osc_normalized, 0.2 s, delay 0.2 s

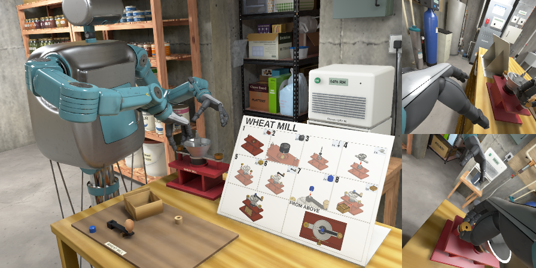R 373 -4 134, -1 0 -100, 46 89 -1, 19, tips 15 29 124, 23 63 125, 7 63 125. L 388 215 167, 4 -82 -57, -99 -12 9, 96, tips 15 12 123, 21 -106 124, 4 -106 125. Base. Camera 1002 -1079 550, -43 85 -29, 90 43 -7

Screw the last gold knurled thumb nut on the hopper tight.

[-0.003, -0.003, 0.006, 0.000, 0.000, 0.000, 0.59, -0.031, -0.108, 0.032, 0.007, 0.050, 0.013, 0.005, 0.057, 0.019, 0.000, 0.000, 0.000, 0.000, 0.000, 0.000, -1.00, 0.000, 0.000, 0.000, 0.000, 0.000, 0.000, 0.000, 0.000, 0.000, 0.000, 0.000, 0.000]
